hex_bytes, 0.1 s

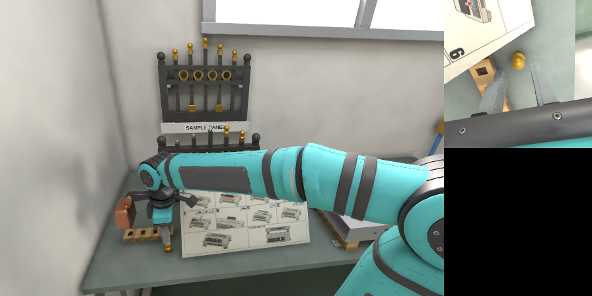R -152 543 504, 0 100 0, 14 0 -99, 34. Base. Camera 615, 1 44 90, 100 -3 0

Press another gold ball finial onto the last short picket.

807800868800800800B1B800800800
